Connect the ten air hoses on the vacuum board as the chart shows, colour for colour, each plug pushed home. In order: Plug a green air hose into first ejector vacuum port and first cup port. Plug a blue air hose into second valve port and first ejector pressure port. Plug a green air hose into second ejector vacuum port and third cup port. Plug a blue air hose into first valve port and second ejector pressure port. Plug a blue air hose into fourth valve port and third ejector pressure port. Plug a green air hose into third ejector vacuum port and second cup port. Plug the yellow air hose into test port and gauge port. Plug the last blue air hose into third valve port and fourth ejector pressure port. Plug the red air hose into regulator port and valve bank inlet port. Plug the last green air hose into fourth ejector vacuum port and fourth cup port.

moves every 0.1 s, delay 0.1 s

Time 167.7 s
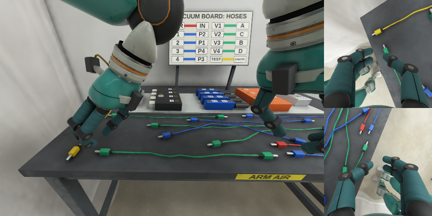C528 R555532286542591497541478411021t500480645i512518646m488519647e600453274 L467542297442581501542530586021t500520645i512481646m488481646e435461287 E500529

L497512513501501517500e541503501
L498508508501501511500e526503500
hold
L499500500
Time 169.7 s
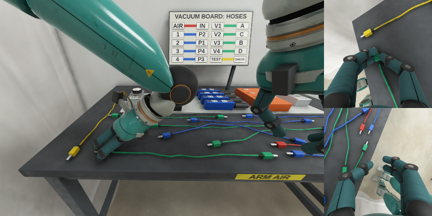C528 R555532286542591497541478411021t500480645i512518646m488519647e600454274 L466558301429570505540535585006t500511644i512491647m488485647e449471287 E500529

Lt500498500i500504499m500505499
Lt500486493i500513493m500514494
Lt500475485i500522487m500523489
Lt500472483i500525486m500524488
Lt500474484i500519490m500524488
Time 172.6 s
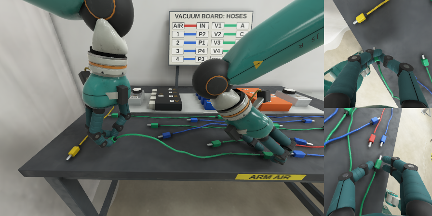C528 R565555300571571495528465411016t500483645i512517646m488517647e580468284 L471547300481598500554511584000t500508643i512501643m488486646e415459283 E500529

R500504498t500504501i500496501m500494500
R500504498t500503501i500496500m500494500
Rt500498501i500495500m500499500
R501504498i500494500
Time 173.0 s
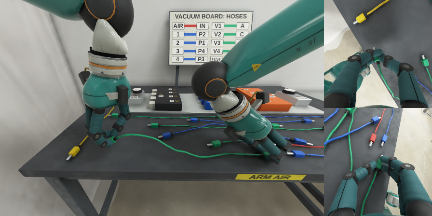C528 R564556300571571495528466410007t500489645i512512647m488513648e579469284 L471547300481598500554511584000t500508643i512501643m488486646e415459283 E500529

Ri500495500
Ri500495500m500499499
Rt500504499i500496498m500493497
Rt500516492i500487493m500483493 Lt500491496m500516493
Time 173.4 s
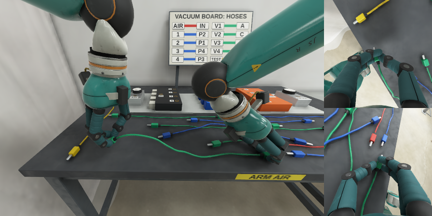C528 R565556300571570495528466410004t500489644i512507647m488513647e579469284 L471547300481598500554511584000t500508643i512501643m488486646e415459283 E500529

Rt500527484i500479487m500475488
Rt500529481i500477486m500473486
Rt500526483i500483490
R500502499t500524485i500487493m500471485
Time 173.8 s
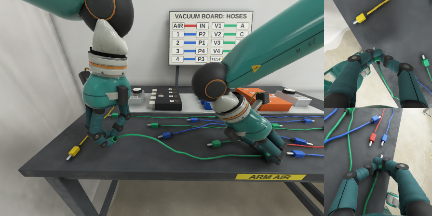C528 R565556300571571495528465411000t500493642i512497641m488513647e579469284 L471547300481598500554511584000t500508643i512501643m488486646e415459283 E500529

R500495499500500503500
R498486499500500506500
R497480501501500511500t500521488i500490494m500473486 L501499501
R496480502501500516500t500515492i500494496m500477489 L501498502500499499500
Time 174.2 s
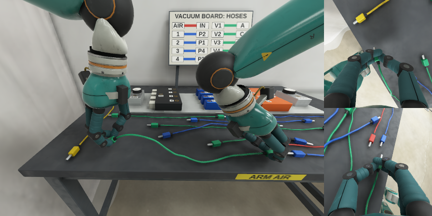C528 R564553299566575495530467411000t500493642i512497641m488513647e582467283 L471547300481598500554511584000t500508643i512501643m488486646e415459283 E500529

R497483507501502518500t500510496i500498499m500482492 L505496506500497496500
R498485513501504519500t500508497i500499500m500484493 L509493512499495494500
R499486518501505519500i500499500 L513489517499492491500
R501487522501506518500 L516486520500490489500
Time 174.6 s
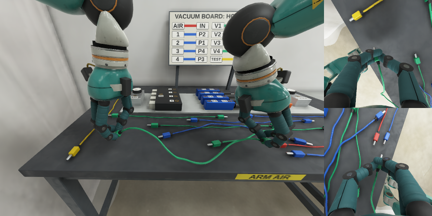C528 R562546303544590495535478409000t500492643i512499642m488513647e595459278 L474545304488599498550508586000t500508643i512501643m488486646e414459283 E500529

R502488525501507517500 L517484522501490488500
R503489525502507517500 L518484523501489487500
R503489525503507518500 L518484524501489487500
R502489525503507518500 L519484524502489487500
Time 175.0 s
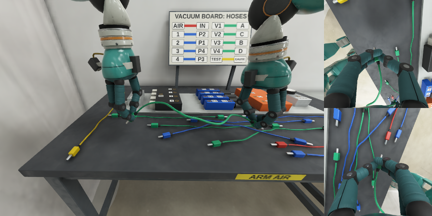C528 R563540315515599494529490405000t500492644i512499643m488513647e606458271 L483537315508600499534498594000t500508643i512501643m488486646e413460283 E500529

R502489525504507517500 L519484523503489487500
R502490524504507517500 L518485522503489488500
R502492517503505512500 L513489515502492491500
R501497507 L506496506
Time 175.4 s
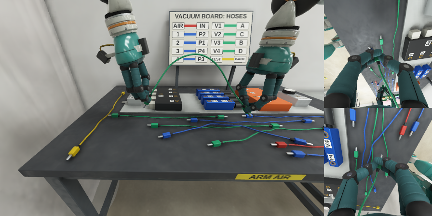C528 R563536324492600499521500402000t500492644i512499643m488513647e611459267 L491531324525597504519491598000t500508643i512501643m488486646e413461283 E500529

hold
R499501500501500500500
hold
R501500500500500500500 L500500500
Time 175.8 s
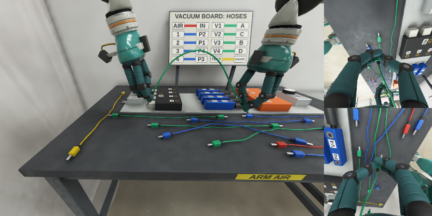C528 R563536325491600500521502402000t500492644i512499643m488513647e612459267 L491531324525597505518490598000t500508643i512501643m488486646e413461283 E500529

hold
R500500500
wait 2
B503497500
B507492500
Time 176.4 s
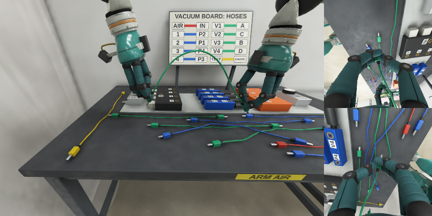C528 R563536325491600499521501402000t500492644i512499643m488513647e612459267 L491531324525597505518490598000t500508643i512501643m488486646e413461283 E500529

B511486500
B516480500
B520475500
B523472499
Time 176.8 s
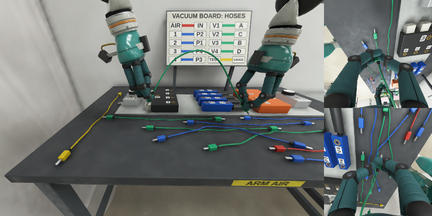C528 R563536325491600500521501402000t500492644i512499643m488513647e612459267 L491531324526597505518490598000t500508643i512501643m488486646e413461283 E500529

B526469499
B528466499
B529464500
B529463500
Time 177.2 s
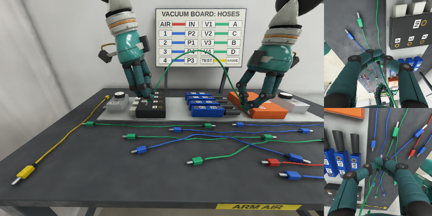C528 R563536325491600499521501402000t500492644i512499643m488513647e614459268 L491531324525597505518490598000t500508643i512501643m488486646e415461284 E500529

B529464500
B529465499
B527467499
B524470500
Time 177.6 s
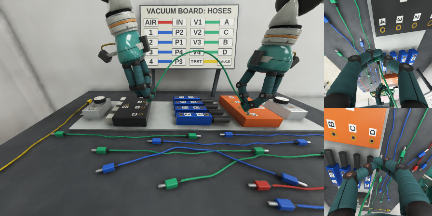C528 R563536325491600499521501402000t500492644i512499643m488513647e612459267 L491531324525597505518490598000t500508643i512501643m488486646e413461283 E500529

B521474500
B518478500
B514483499
B510488500
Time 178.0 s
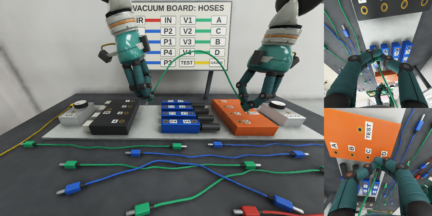C528 R563536325491600499521501402000t500492644i512499643m488513647e611459267 L491531324525597505518490598000t500508643i512501643m488486646e413461282 E500529

B506494500
hold
hold
hold
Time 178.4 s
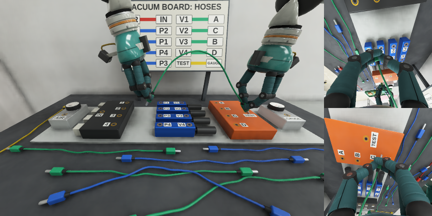C528 R563536325491600499521501402000t500492644i512499643m488513647e611459266 L491531324525597505518490598000t500508643i512501643m488486646e413461282 E500529

Ri500497499m500483493
hold
Lt500492497m500517493
hold
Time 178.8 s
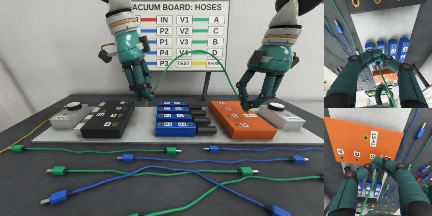C528 R563536325491600499521501402000t500491644i512498643m488513647e611459267 L491531324525597505518490598000t500508643i512501643m488486646e413461283 E500529

hold
Lt500490496
R501499503501501502500 L503500503500499499500
R502495511502504508500 L510498511502495494500
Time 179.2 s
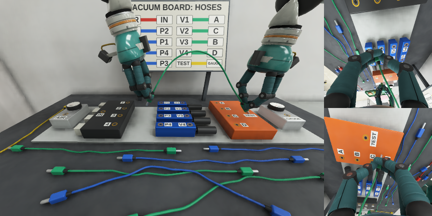C528 R563536325491600500521501402000t500491644i512498643m488513647e612460266 L491531324525597505518490598000t500509644i512502643m488487646e413461283 E500529

R503491519504506514500 L517497518504491490500
R504490523505507516500 L521497521505489489500
R504490523506507516500 L521497521505489488500
R503490523506507516500 L520496521505489488500
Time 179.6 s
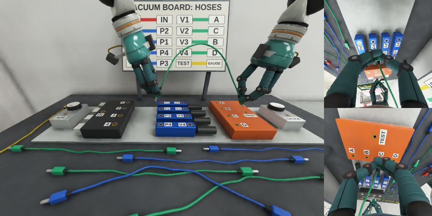C528 R563533331475597505513509401000t500491644i512498643m488513647e615462264 L497530331536593512506485599000t500509644i512502643m488487646e414463283 E500529

R502490523506507516500 L520496522505489489500t500489495i500505498m500517493
R502490523507507516500 L520497522506489489500t500490496i500504498
R501492523507507516500 L520499522507490489500
R497497524508507516500 L522503522507490489500t500487494i500505497m500518492
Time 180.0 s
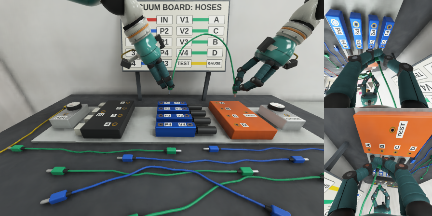C528 R564528343451585519498521402000t500491644i512498643m488513647e618468262 L508528342549583528484477596000t500509644i512502643m488487646e418468285 E500529

R492504523507506515500 L522509522507492489500t500488495i500504498
R487514518506504511500t500513495i500496498m500481492 L521517520507495491500t500485493i500507496m500520491
R484518513505502507500t500510496i500498499m500483493 L516519516505498494500t500482491i500509495m500522489
R490512506t500511495i500497498m500482492 L509512508503499497500t500479488i500511493m500525487
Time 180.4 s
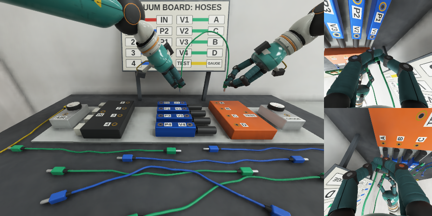C528 R560530351439573530487528405000t500491644i512498643m488513647e616475263 L516531350556573539472472592000t500509644i512502643m488487646e423473286 E500529

Rt500510495m500482492 Lt500478487i500512492m500526486
Rt500511495 Lt500484492i500507496m500522490
Lt500490496i500502499m500517493
Ri500497499 Lt500491496
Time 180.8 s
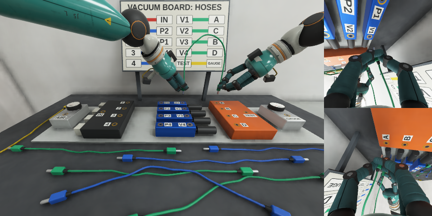C528 R558533353437571532485530406000t500492644i512498643m488513647e615478263 L519534352557571542470471591000t500508644i512503642m488487647e425476286 E500529

hold
R500502500 L500501500t500490495
R501508499 L500508499
R501515498 L500515498
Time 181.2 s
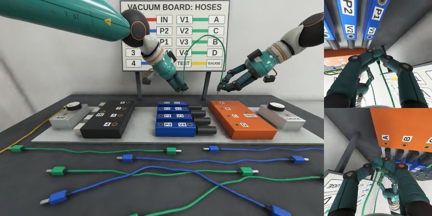C528 R558534353437571532486530406000t500492644i512498643m488513647e615478263 L519535352557571542470471591000t500509644i512503643m488487647e425477286 E500529

R501517498 L500517498
R501514499 L500513499
R501507500 L501507499
hold
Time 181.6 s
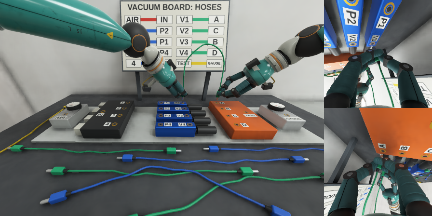C528 R558540352437571532486530406000t500492644i512498643m488513647e615481263 L519541351557571541470471591000t500509644i512503643m488487647e425480285 E500529

R500500500
hold
hold
hold
R501502499 L499502500
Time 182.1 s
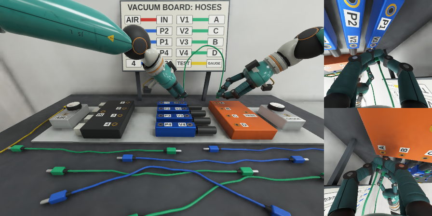C528 R558540352437571532486530406000t500492644i512498643m488513647e615481263 L519541351557571542470471591000t500509644i512503643m488487647e426480285 E500529

R501504499 L499504500
R500505500 L500506500
R500505500 L500506500
R500506500 L500506500
